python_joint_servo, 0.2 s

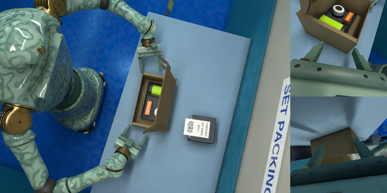R joints 55 56 -50 101 -91 58 114, 547 -176 52, 26 78 -56, -95 30 -1, 79. L joints 42 39 -28 104 107 -76 -21, 546 134 52, 25 -79 -56, -95 -31 0, 79. Torso joints 226. Base. Camera 608 -219 1241, -5 18 -98, 98 21 -1
right.servo_j([0.957, 0.975, -0.874, 1.771, -1.586, 1.012, 1.981])
right.gripper.move(0.079)
left.servo_j([0.732, 0.686, -0.497, 1.806, 1.859, -1.332, -0.363])
left.gripper.move(0.079)
torso.move(0.226)
base.move(0.000, 0.000, 0.000)

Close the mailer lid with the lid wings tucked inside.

right.servo_j([0.929, 1.038, -0.833, 1.737, -1.493, 1.059, 1.844])
left.servo_j([0.688, 0.742, -0.421, 1.795, 1.959, -1.369, -0.440])
torso.move(0.225)
